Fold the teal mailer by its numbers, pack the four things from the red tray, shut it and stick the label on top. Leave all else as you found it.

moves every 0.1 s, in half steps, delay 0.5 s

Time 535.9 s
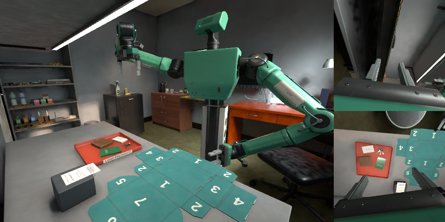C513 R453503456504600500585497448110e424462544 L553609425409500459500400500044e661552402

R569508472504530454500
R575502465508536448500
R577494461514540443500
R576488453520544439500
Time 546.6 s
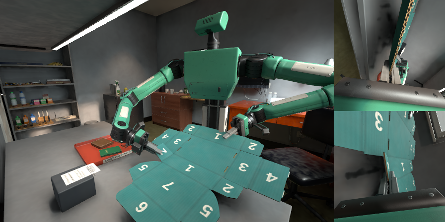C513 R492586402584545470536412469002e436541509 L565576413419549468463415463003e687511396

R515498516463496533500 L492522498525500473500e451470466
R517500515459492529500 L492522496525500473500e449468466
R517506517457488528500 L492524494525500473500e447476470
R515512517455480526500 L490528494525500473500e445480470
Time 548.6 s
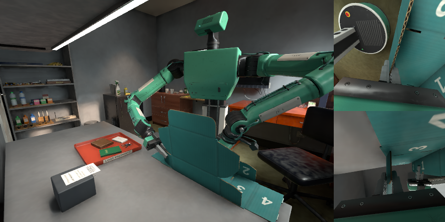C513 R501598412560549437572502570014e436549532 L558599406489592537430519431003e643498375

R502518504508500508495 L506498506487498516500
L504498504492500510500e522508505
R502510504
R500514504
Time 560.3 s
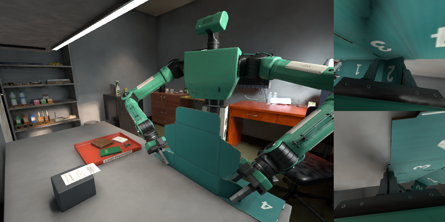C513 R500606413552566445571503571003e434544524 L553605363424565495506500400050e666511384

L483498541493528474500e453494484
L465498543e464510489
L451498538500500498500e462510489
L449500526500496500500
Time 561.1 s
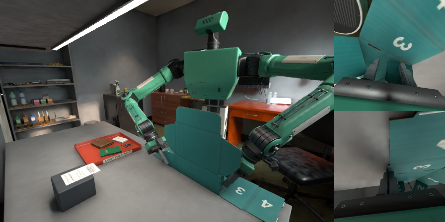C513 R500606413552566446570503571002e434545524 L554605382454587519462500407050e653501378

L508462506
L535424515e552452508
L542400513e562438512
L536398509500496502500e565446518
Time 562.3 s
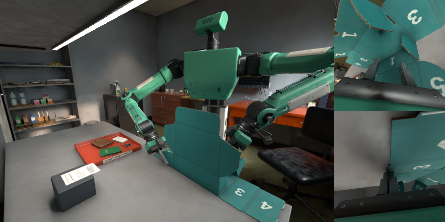C513 R500606413552566445571503570003e434544524 L556582386438578505483493402050e672495385

L530500507495466528500e548550556
L532498507493466528500e538544553
L532498507493466528500e532536545
L532498509493466530500e523534539
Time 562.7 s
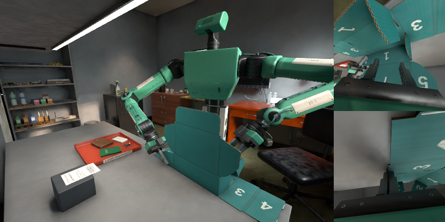C513 R500606413552566445571503570003e434545524 L561582388426566488507489401053e689509397

L538500509493460532500
L546500510491454540500
L544498512493458538500
L526496509495476522500
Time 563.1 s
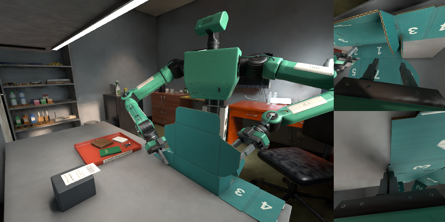C513 R500606413552566445571503570003e434545524 L569582389420548464535490407053e698518408

L506496504498492506500
hold
L498500502500500500500
L492512494496500504497
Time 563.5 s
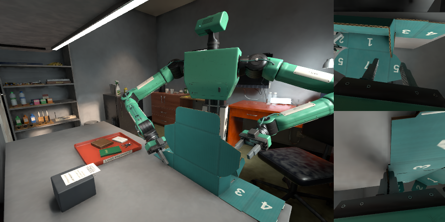C513 R500606413552566445571503570003e434545524 L576583391424528441560497420053e701526416

L475536479488502512500
L461552467487502516500
L457552463
L463538471496500502476
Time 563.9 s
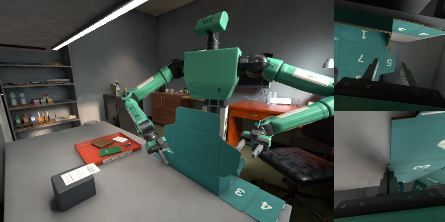C513 R500606413552566445571503570003e434545524 L578582391427524436566500425053e701527416

L474518489
L486504506500500500471
hold
hold
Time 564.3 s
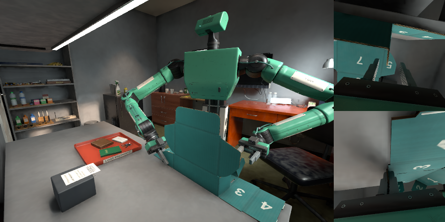C513 R500606413552566445571503570003e434545524 L573590386425513436565500424050e694539417

L502498500
L498502496506498492500e496490488
L490510486521498475500
L481516483533498461500
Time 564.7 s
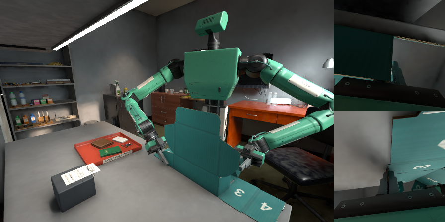C513 R500606413552566445571503570003e434545524 L568594385424512436565500424003e691543416

L481520483535500457500
L481524485535500457500e462466439
L484528487537500457500
L486528490537500457500
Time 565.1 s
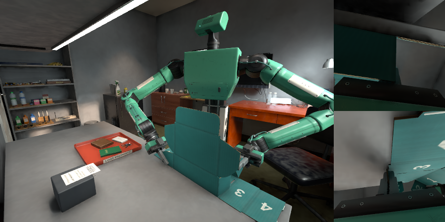C513 R500606413552565445571503570003e434545524 L567595384426522437565501424003e690541414

L488530492539498457500
L490532494539498457500
L492534496539500457500
L496526498531500465532e434480456
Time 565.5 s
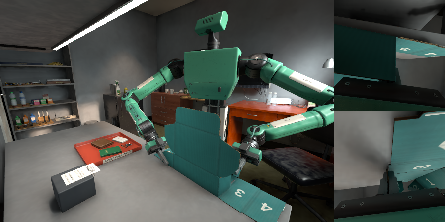C513 R500606413552565444571503570003e434545525 L563598380436554445565500424003e684534403

L498514500517500479500e461488475
Le486498492
hold
hold
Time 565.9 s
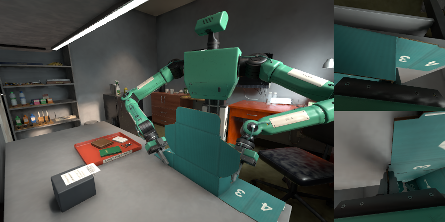C513 R500606413552565445571503570003e434545525 L561606378460585466565500424003e671529392

hold
L500500500498498504500
L504500496492498508500
L504502492490500510500
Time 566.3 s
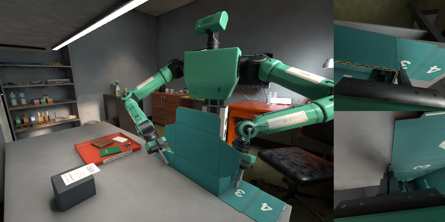C513 R500606413552565445571503571003e434545525 L561607378469591473565500424035e666527389

L498508490
L490514486
L481516485
L484516487498500502483
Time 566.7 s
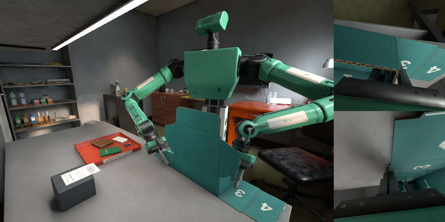C513 R500606413552565445571503571003e434545525 L561607378466589470565500424035e667528390

L490512496
L498510504498500502471
L498510506
L500514504
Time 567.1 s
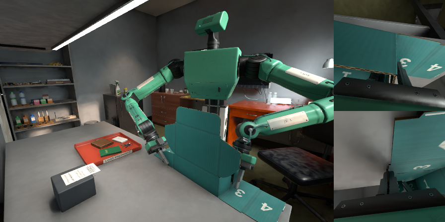C513 R500606413552565445571503571003e434545524 L558607375465588470565500424035e666528389

L500516504
hold
hold
R496506504
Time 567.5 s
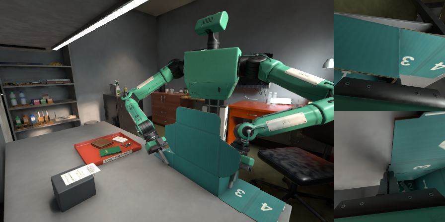C513 R500606413552565445571503571003e434545524 L557607375464588470565500424003e665529389

R496500504504500504510
hold
R500500502
hold
R502498500502502498500
R506492498500508494500
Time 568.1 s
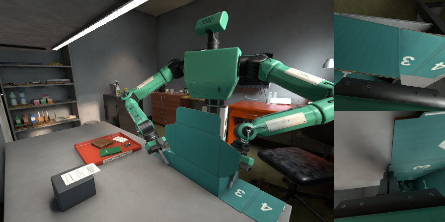C513 R500606413552566445571503571013e434544524 L557607375464588470565500424003e665529389

R510486496498518492500
R512488498500532494500e519534525
R510496502500544498500e544570547
R508498504500552500500e566594558
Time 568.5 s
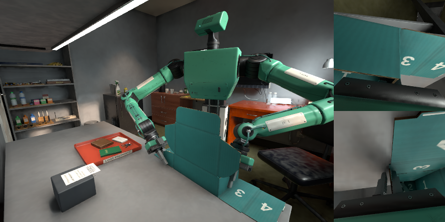C513 R500606413551567446571502570013e434544524 L557607375464588470565500424003e665529389

R504498504500560500500
R504498502500564502500
R506500504498566502500
R508500504498568502500
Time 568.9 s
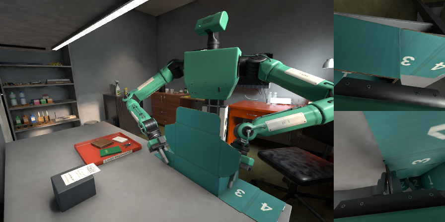C513 R502604413542564436584500554013e439552530 L557607375464588470565500424003e665529389

R512500506500568500497
R508498506500554500536
hold
R500500502500508502500
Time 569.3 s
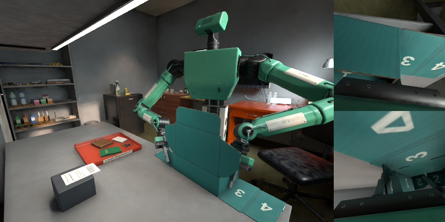C513 R503604414511564424599500515013e458572539 L557607375464588470565500424003e665529389

hold
hold
hold
R516500505506490498500
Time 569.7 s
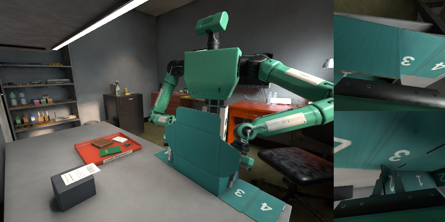C513 R505604415484564425598500479041e480584541 L557607375464588470565500424003e664529389

R541498519514476498500
R555496524522466499500
R557496522528460499500
R549496514534456501500
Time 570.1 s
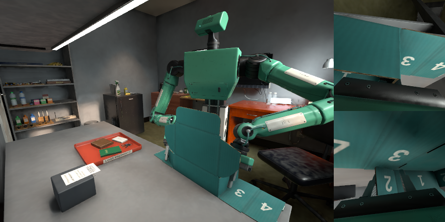C513 R505604415483564425598500478050e480585541 L557607375464588470565500424003e665529389

R540498507538452503500
R538498491530462503500e473474415
R539498471516480501500
R534498455506496500500
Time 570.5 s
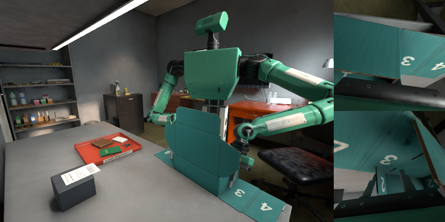C513 R515604418499574433600501499050e474582536 L557607375464588470565500424003e665529389

R524500447502502500500
R508498448500504500500
R498500456
R493498466498502500500
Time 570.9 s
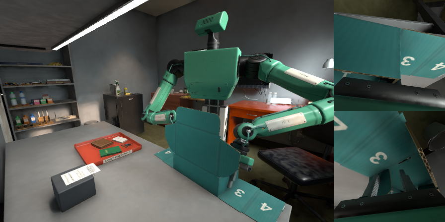C513 R523603416512586451597500524050e469578521 L557607375464588470565500424003e665529389

R491498476
R498476498
R513438532
R518408553 L502516502
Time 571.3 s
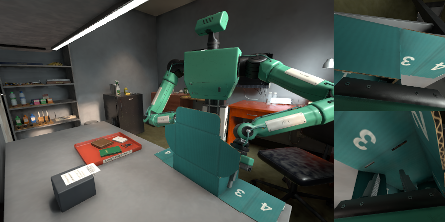C513 R525604406511587452597500522050e474578511 L557607375464588470565500424003e665529389

R512398556502500500500
R504414558512490506496
R500448566531474517500
R499476572545462524495e464450433
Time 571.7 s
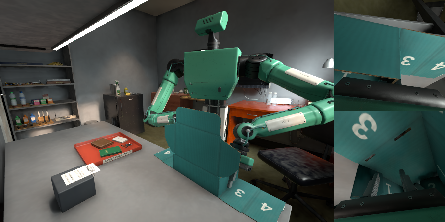C513 R526595407511586451598500522050e474577509 L557607375464588469565500424003e665529389

R499488576551458526500e447426422
R495492578551458526496e439410420
R495494578551456526500e447404420
R494506570543466523500e462420439
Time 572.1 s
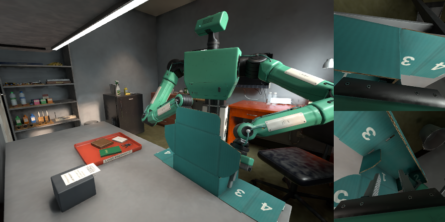C513 R528581418510591460595502530046e470574504 L557607375464588469565500424003e665529389

R496526556526480513500e471448473
R497532538512492506500e478474497
R499518518
hold
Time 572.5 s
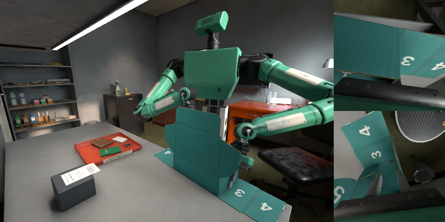C513 R528579433499600496581503558037e459557489 L557607375464588469565500424003e665529389

hold
hold
hold
R498500500
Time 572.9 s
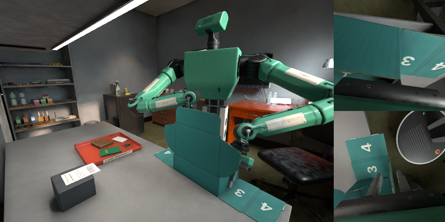C513 R527584441493599507576501565037e455550486 L557607375464588469565500424003e665529389

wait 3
R504538502498500502496e490482492
R508576504496500504493e486470486
R504588502496502504500e492486494
R500574500496502504470e502508506
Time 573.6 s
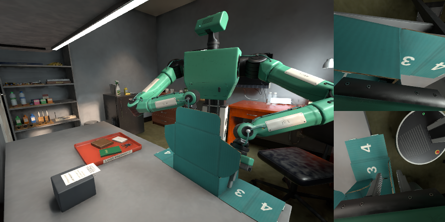C513 R527584441493599507576501565037e455550486 L557607375464588469565500424003e665529389

R498546500
hold
hold
R498510498498494500500
